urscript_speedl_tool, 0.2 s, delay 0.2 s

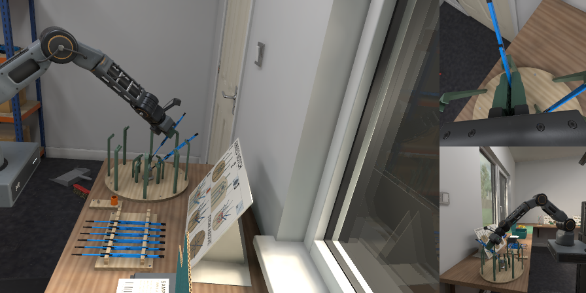R -140 490 1260, 43 72 54, 78 0 -63, 3. Base. Camera 664, 5 38 92, 99 -13 0

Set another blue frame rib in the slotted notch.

speedl(in_tool([0.000, 0.000, 0.000, 0.00, 0.00, 0.00]), a=5)
rq_move(255)
set_base([0.000, 0.000, 0.00])
